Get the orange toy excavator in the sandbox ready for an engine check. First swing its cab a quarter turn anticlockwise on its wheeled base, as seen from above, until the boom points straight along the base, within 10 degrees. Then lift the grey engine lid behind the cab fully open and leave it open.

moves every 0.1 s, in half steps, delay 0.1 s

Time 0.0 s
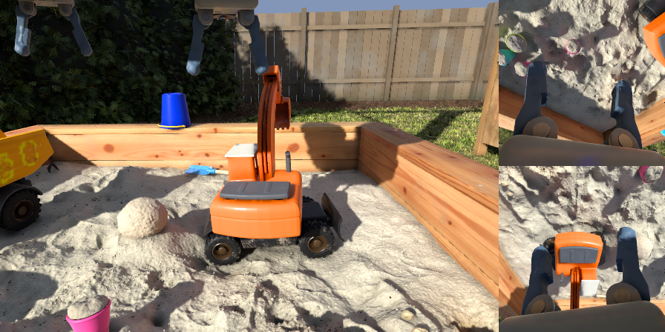C517 R496504349500600500401500483072e500388350 L425496375500600500592500538072e380404368

hold
B500496501
B502485504
B503471507
B505458511
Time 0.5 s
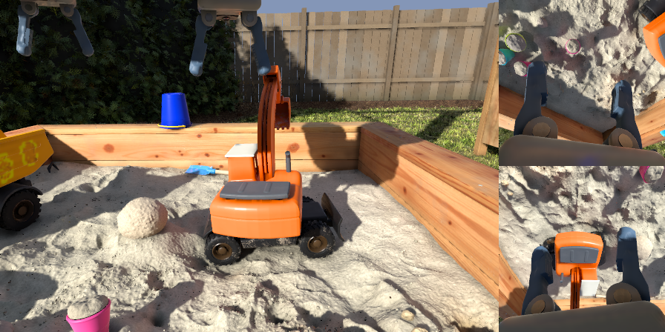C517 R498505349500600500402500483072e502388351 L427496375500600500592500539072e382404368

B506447513
B507441515
B507440516
B507442515
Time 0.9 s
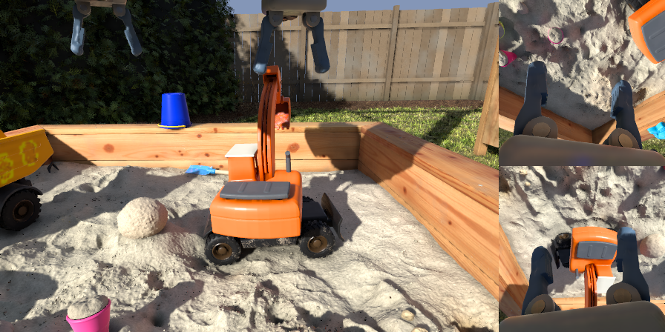C517 R520504355500600500402500479072e521388356 L448496378500600500591500543072e401404369

B506448513
B504459511
B503472508
B502486504
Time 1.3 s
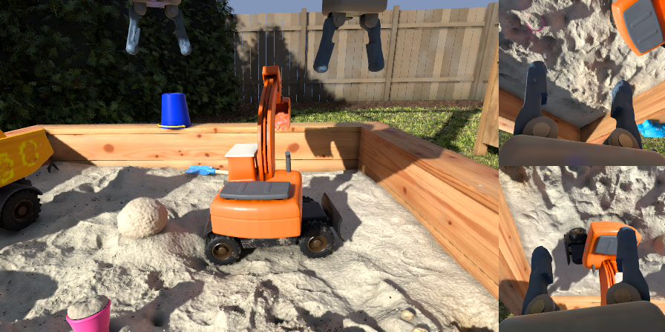C517 R540504360500600500403500475072e541388361 L467496380500600500589500546072e420404370

hold
hold
hold
hold
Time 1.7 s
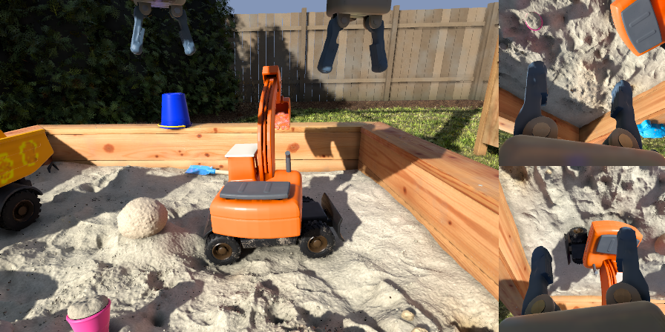C517 R540504361500600500403500475072e544388363 L467496381500600500589500546072e423404370

hold
hold
hold
hold
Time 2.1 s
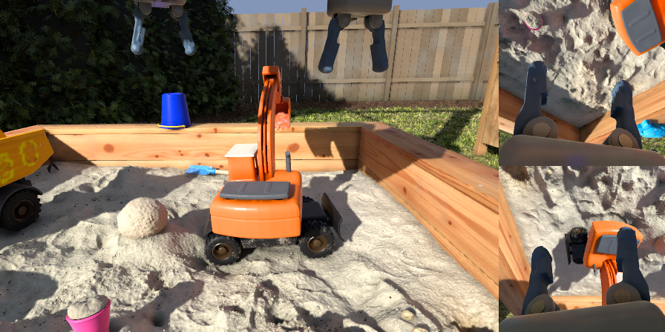C517 R540504361500600500403500475072e544388363 L468496381500600500589500546072e423404370

hold
hold
R500504500 L500504500
R500514500e500514500 L500514500e500514500
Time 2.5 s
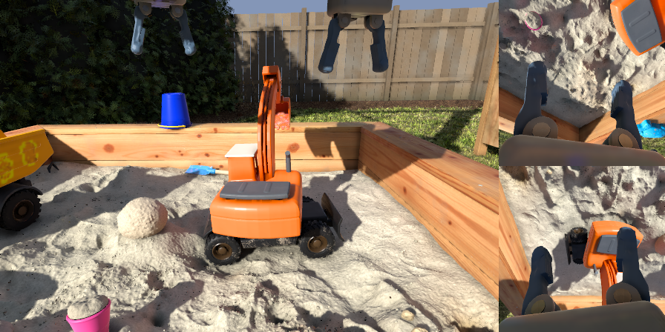C517 R540504361500600500403500475072e544388363 L468496381500600500589500546072e423404370

R500528500e500528500 L500528500e500528500
R500544500e500544500 L500544500e500544500
R500558500e501558504 L500556500e500554502
R500568500e501568508 L500566500e502562502
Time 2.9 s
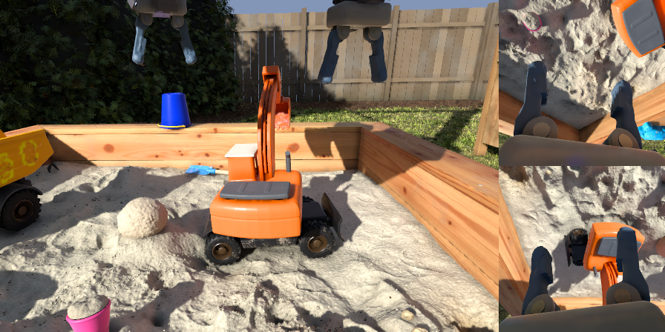C517 R540509361500600500403500475072e544392363 L468501381500600500589500546072e423408370

R500568500e501568508 L500568500e502564502
R500560500e500560502 L500562500e500560500
R500558500e500558502 L500560500e500560500
R500554500e500554498 L500554500e500556500
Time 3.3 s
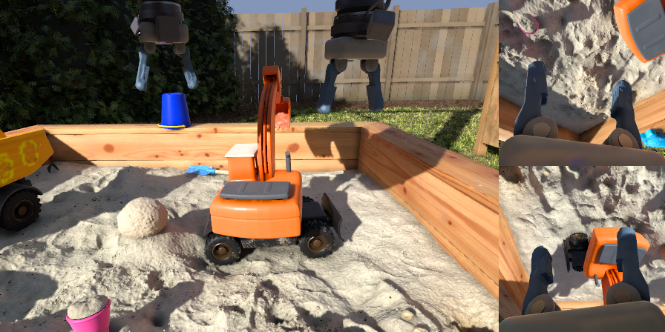C517 R541520361500600500403500475072e545403364 L468511381500600500589500546072e424418370

R500556500e500556500 L500554500e500556500
R500554500e500556500 L500554500e500554500
R500552500e500552498 L500552500e500552500
R500554500e500554500 L500556500e500554500
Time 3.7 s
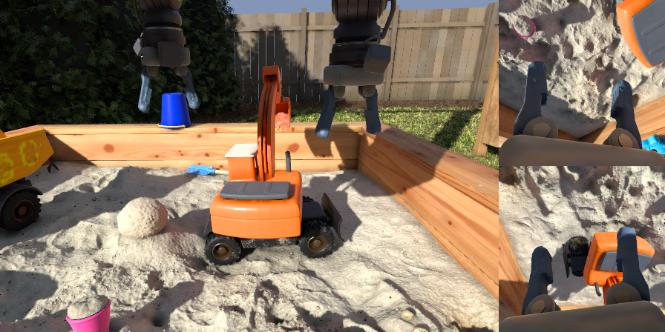C517 R541529361500600500403500475072e545412364 L468520381500600500589500546072e424427370

R500554500e500554498 L500554500e500554500
R500556500e500556500 L500556500e500556500
R500554500e500554498 L500554500e500556500
R500554500e500554498 L500554500e500554500
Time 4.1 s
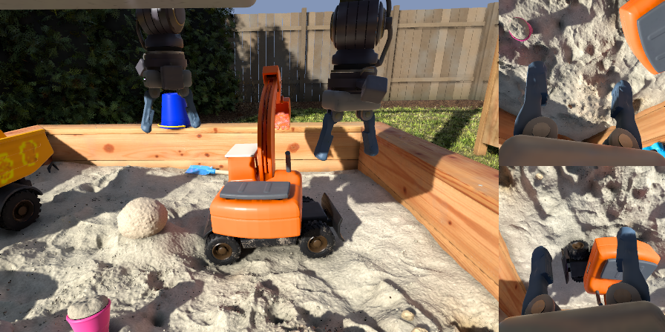C517 R541537361500600500403500475072e545420364 L468529381500600500589500546072e424435370

R500548500e499548494 L500548500e498550498
R500538500e498538490 L500536500e497542496
L500522500
hold
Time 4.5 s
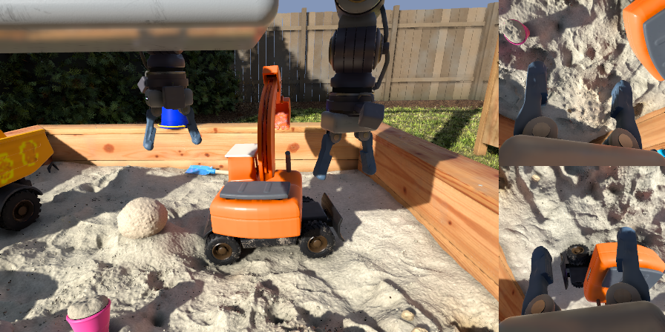C517 R540545361500600500403500475072e544428363 L468536381500600500589500546072e423444370

R500504500
hold
hold
hold
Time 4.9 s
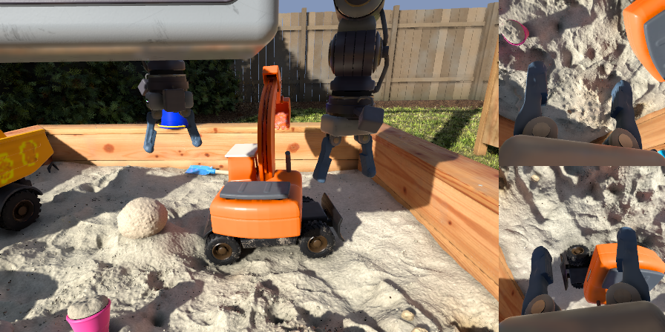C517 R540545361500600500403500475072e544429363 L468537381500600500589500546072e423445370

R484504513502484500460 L492500503502500498460
R469506528506466499460 L485498509503500495460
R450510548508444497460 L469494522509500492460
R433514559511432496460 L451492533512498488460
R424516565511422494460 L437488544515498483460
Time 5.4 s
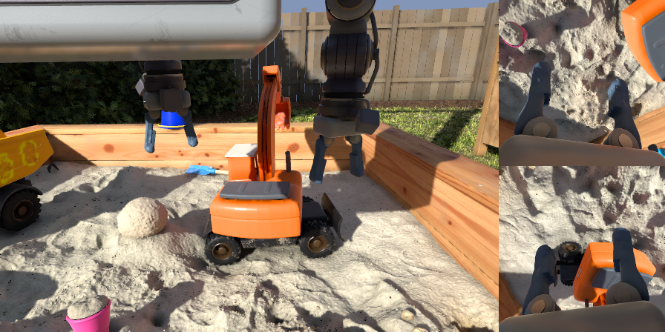C517 R537546364501600502408501461059e540430365 L466537382502600502589497546059e420445370

R418518566511420492460 L426486550519498480460
R418518564511418492460 L421486555520498478460
R418518564512418490467 L419486555522498478467
R418518562512418490500 L419484557522498478500
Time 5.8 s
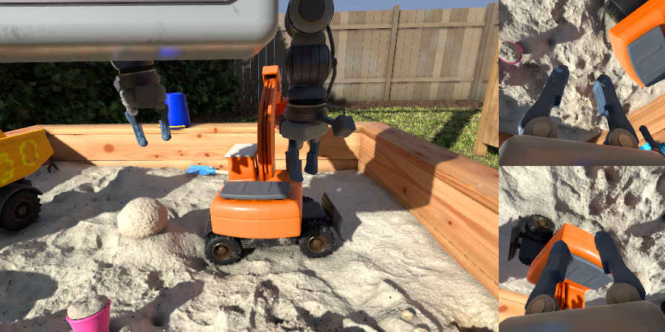C517 R525549375503600509433508426024e527433369 L455535389512599511587484546024e406443369

R415518560512418488500 L419484555520498478500
R415520556512418486500 L424486552519498480500
R414522554509418484500e434532504 L431488547517498481500
R414522554509418482500e457538510 L448490536514498485500
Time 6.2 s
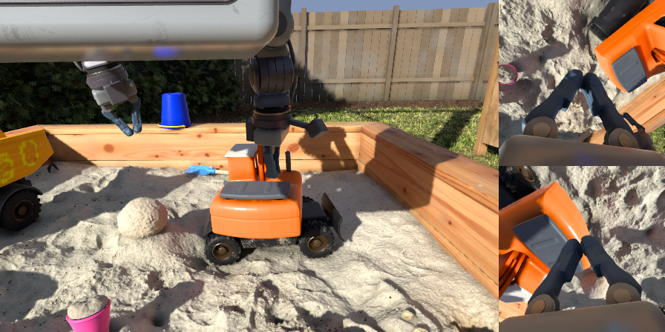C517 R512552384503599516473517405000e514437371 L442532398524595522584469544000e388443365

R414524554511420480500e477544516 L464494525510498490500
R416524552510420478500e483550519 L482496513
R416526552510420478500e481556520
R414528550510420476500e479562518
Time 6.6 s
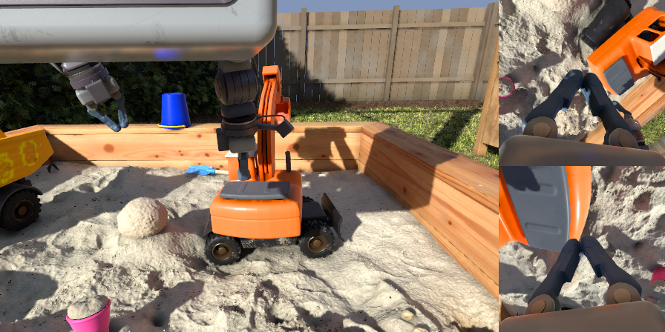C517 R498556393505597523519522404000e508443373 L435531403530591529581460543000e379445361

R413530548510422476500e477568516
R415534546509422474500e470574512
R417538546509422472500e465578506
R418544543509422470500e462584501 L500500500
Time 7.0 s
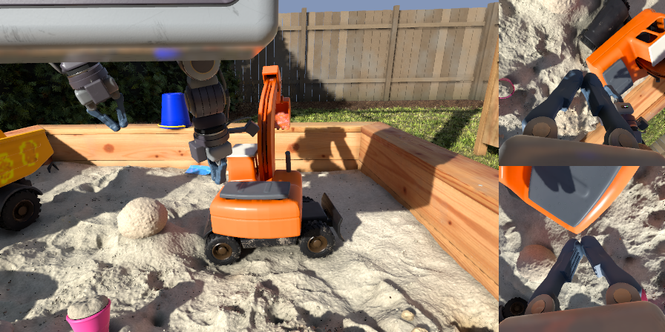C517 R484560401506595530561521423000e504453375 L435531403530591529581460543000e379445360

R422550543508422468500e460590495
R428558542508424466500e457600487 Le500500500
R436566540506426466500e460606479
R454576535507434470500e465610474
